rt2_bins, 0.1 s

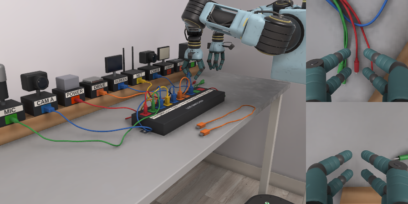R 530 -203 60, 0 0 -100, -11 99 0, 13, tips 19 -15 131, 19 14 130, -19 15 131, -19 -15 131. L 527 -5 49, 2 -4 -100, 91 40 0, 19, tips 19 18 131, 19 -18 131, -19 -17 131, -19 17 131. Base. Camera -275 1095 369, 66 -68 -32, -72 -70 0

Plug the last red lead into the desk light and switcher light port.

0 128 128 128 128 128 128 225 128 128 128 128 128 128 128 128 128 128 128 128 127 128 123 128 128 128 228 128 134 130 128 119 131 128 120 131 128 137 131 128 128 128
